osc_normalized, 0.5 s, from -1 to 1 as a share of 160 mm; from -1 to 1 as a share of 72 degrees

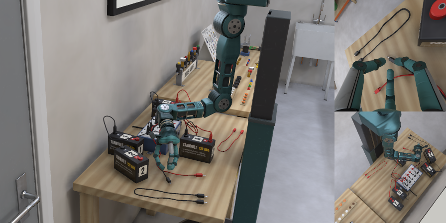R 214 310 63, -20 50 -84, 46 -71 -53, 25, tips 0 -21 153, 18 10 152, -18 10 153. Base. Camera -135 1632 888, 25 -89 -39, -95 -29 6

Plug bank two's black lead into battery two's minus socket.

[0.013, -0.023, -0.035, -0.015, 0.053, -0.039, 0.66, 0.000, 0.000, 0.000, 0.000, 0.000, 0.000, 0.000, 0.000, 0.000, 0.000, 0.000, 0.000]
